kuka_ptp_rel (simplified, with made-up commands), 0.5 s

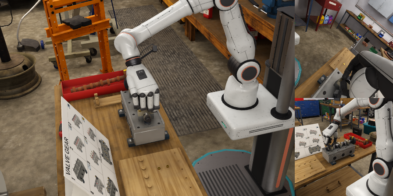R joints 4 14 102 8 94 -145, 519 90 150, -1 0 -100, -18 98 0, 0, tips 24 54 155, 26 79 157, 9 61 105, -14 57 93, -30 56 84. Torso joints 472. Base. Camera 758 1172 958, -17 -81 -56, -97 24 -5

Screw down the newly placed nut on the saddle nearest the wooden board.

PTP_REL {A1 0.98, A2 -14.62, A3 17.54, A4 18.35, A5 -32.33, A6 39.67}
SET_thumb({thumb_x 0.8, thumb_y 1.8, thumb_z -2.1})
SET_index({index_x 1.3, index_y -1.7, index_z -1.9})
SET_middle({middle_x 0.2, middle_y -0.2, middle_z -3.9})
SET_ring({ring_x 0.1, ring_y 1.2, ring_z -4.3})
SET_little({little_x -0.4, little_y 0.0, little_z -3.1})
